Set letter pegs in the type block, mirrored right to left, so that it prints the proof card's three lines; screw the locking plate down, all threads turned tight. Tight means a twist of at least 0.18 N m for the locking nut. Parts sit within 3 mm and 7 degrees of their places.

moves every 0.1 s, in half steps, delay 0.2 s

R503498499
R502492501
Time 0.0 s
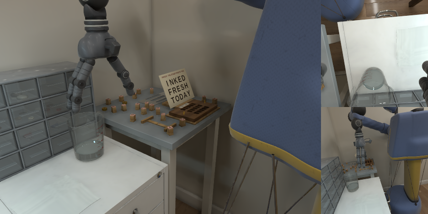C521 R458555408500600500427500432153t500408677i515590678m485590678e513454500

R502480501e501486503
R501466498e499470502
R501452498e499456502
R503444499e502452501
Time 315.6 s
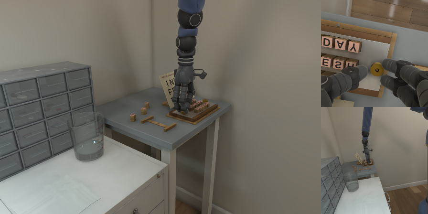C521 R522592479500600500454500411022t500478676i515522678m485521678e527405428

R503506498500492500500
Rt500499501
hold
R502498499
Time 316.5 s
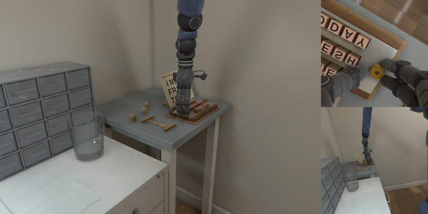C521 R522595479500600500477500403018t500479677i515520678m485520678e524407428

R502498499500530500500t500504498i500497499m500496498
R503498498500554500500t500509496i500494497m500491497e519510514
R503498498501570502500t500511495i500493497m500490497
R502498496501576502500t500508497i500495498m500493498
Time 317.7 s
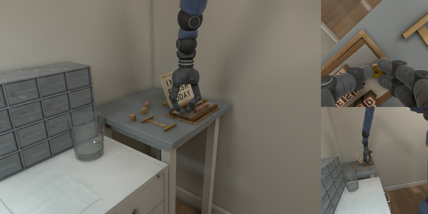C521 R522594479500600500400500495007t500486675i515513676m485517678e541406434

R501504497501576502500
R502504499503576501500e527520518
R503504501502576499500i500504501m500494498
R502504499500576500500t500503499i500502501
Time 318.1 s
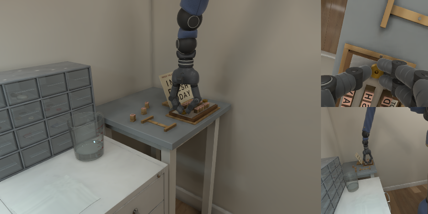C521 R522594478499600500413499549010t500484676i515513676m485518678e550406436

R501502497500560500500i500498500m500496499
R502500499500530500500t500504499i500496499
hold
R502502499t500506498i500496499m500494498
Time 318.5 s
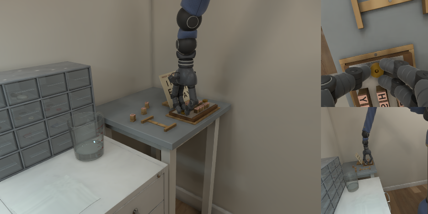C521 R522594478499600500445500584012t500483676i515517678m485517678e557408438

hold
R502496499500500500500t500508497i500496499
hold
hold
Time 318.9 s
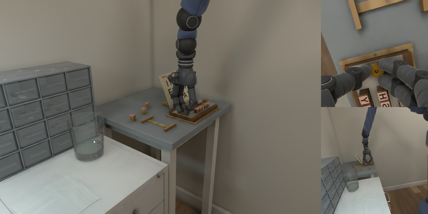C521 R521594478500600500446500584012t500483676i515517677m485517678e557408438

R502500499t500503499i500498499m500497499
Rt500503499
Rt500501500i500499500m500499500
Rt500496500i500503500m500504500
Rt500492501i500507501m500508501
Rt500491501i500508501m500508501
Ri500507501m500506501
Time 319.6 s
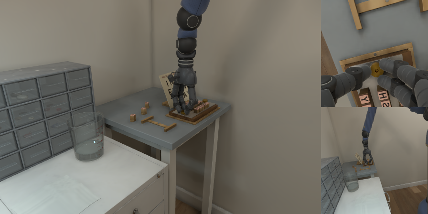C521 R522594478499600500446500584012t500483676i515517677m485517677e558408438

Rt500497500i500503500m500503500
Rm500501500
Ri500499500
R499490498
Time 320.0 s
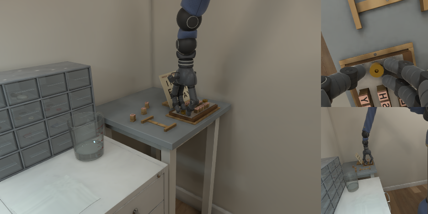C521 R522594478500600500446500584029t500474677i515525678m485525678e558408438

R498482497
R499476498500484500500
R499476498500458500500
R499480498500436500500
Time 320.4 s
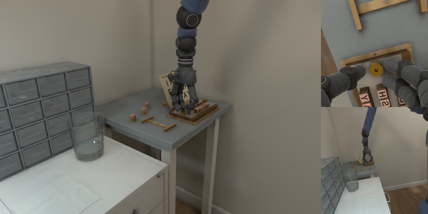C521 R521592478500600500445500583028t500474677i515524678m485525678e558407438

R502488499500422500500
R501490502499420498500
R501486502499430498500e455498489
R501486502500454500500
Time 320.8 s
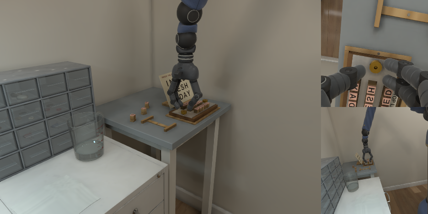C521 R521589478500600500409500541028t500474677i515524678m485525678e551402434

R502492499500480500500
hold
hold
hold
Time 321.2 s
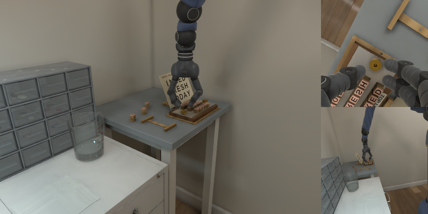C521 R521587479500600500402500520028t500474677i515524678m485525678e547401432

hold
hold
R499496498
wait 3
Rt500495502i500506502m500505502
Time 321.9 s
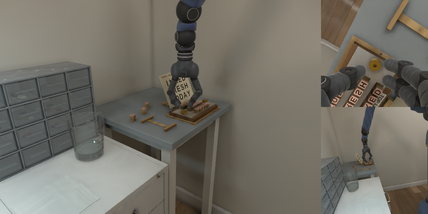C521 R521587479500600500402500521028t500474677i515524678m485525678e547401432

Rt500478506i500524505m500523505
Rt500454505i500541504m500546504
Rt500448499i500554498m500550499
Rt500460495i500539496m500543495
Rt500479495i500526495m500524495
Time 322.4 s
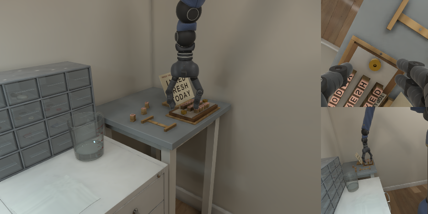C521 R521587479500600500402500521094t500440683i515556684m485558684e547401432

Rt500488496i500511497
hold
Rt500499499i500500499m500500499
Rt500510500i500490500m500491500
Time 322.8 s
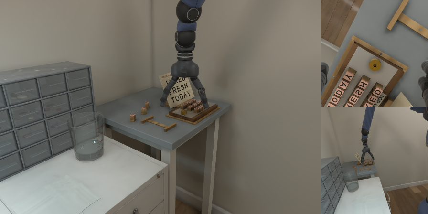C521 R521587479500600500402500521153t500409677i515590679m485590679e547401432

Rt500512500i500489500m500489500
Rt500511499i500489499m500490499
Rt500508499i500490499m500491499
Rt500507500i500489500m500490500
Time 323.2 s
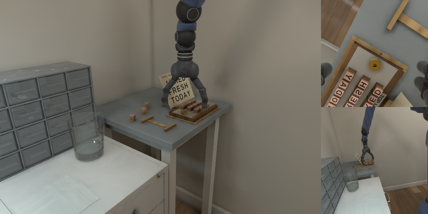C521 R521587479500600500402500521139t500419677i515579679m485580679e547401432

Rt500506500i500488500m500489500
Rt500506500i500488500m500489500
Rt500507500i500488500m500489500
Rt500508500i500488500m500489500
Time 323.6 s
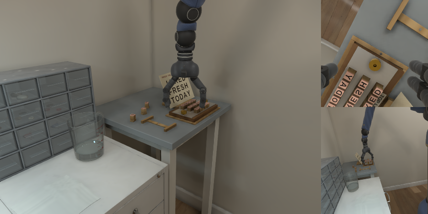C521 R521587479500600500402500521116t500428677i515565678m485567678e547401432

Rt500508500i500488500m500489500
Rt500509500i500488497m500489500
Rt500509500i500488491m500488495
Rt500509500i500487485m500488490
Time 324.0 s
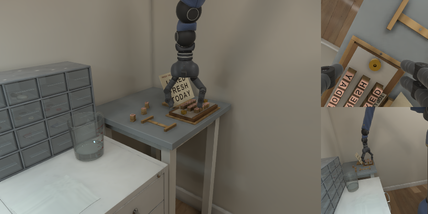C521 R521587479500600500402500521093t500437677i515551678m485554678e547401432

Rt500509500i500488486m500487484
Rt500510497i500489491m500489487
Rt500512490i500490496m500490492
Rt500512485i500494499m500490497
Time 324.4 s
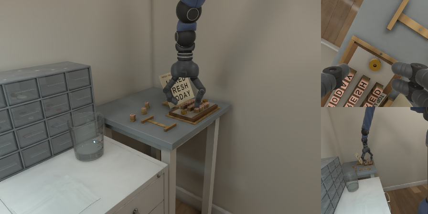C521 R521587479500600500402500521061t500450676i515532661m485534663e547401432

Rt500512486i500495500m500494500
Rt500510491i500497500m500495500
Rt500507496m500497500
Rt500506499
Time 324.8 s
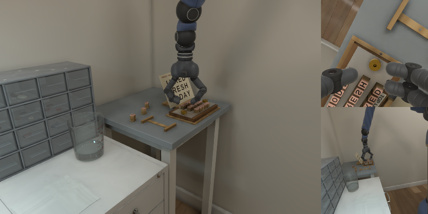C521 R521587479500600500402500521038t500465661i515525660m485526660e547401432

Rt500505500
hold
Rt500504499i500498499m500498499
Rt500499500i500499500m500499500
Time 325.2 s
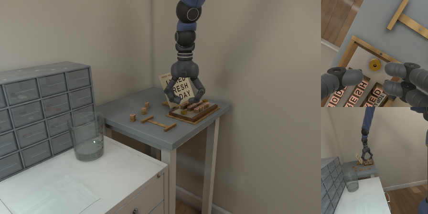C521 R521587479500600500402500521029t500473658i515524660m485524660e547401432

Rt500502499i500498499m500498499
R501502497t500501500i500501500m500501500
R501508497
R503512498t500500501
R504512499
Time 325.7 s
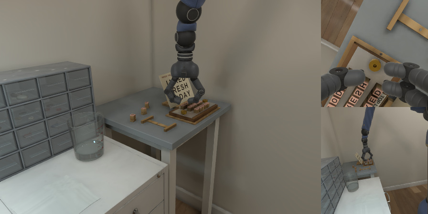C521 R521588478500600500402500521025t500475658i515523659m485523660e547401432

R503512498
R503512498
R503514498
R503514498
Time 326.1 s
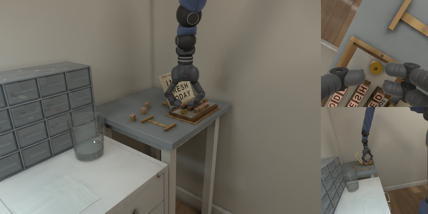C521 R521591478500600500402500521026t500475659i515524660m485523660e547403434

R502508499
hold
hold
R502510499501500502500
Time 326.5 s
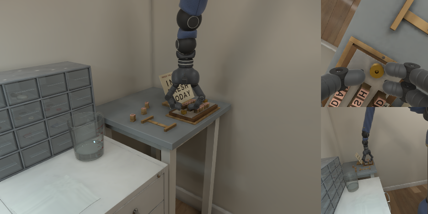C521 R522594478500600500402500521026t500475659i515524660m485523660e546406435

R502524499
R500528500
R502522499
hold
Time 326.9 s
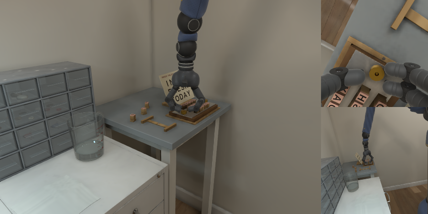C521 R522598479500600500402500521026t500475659i515524660m485523660e546409437

hold
hold
hold
R500500500t500505500i500496500m500496500
